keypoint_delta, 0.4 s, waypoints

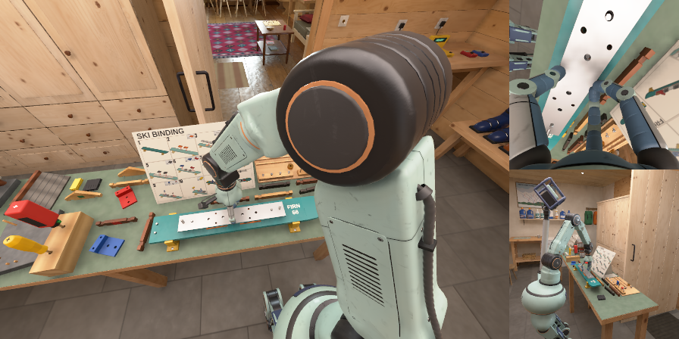R -83 593 296, 1 100 -1, -15 1 99, 28, tips 0 -55 147, 6 3 146, -4 3 147. Base. Head -9 52. Camera 678, 0 78 62, 100 0 0

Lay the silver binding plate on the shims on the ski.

R500506500502499487498500511t500530495i469483472m531482470 B500500500
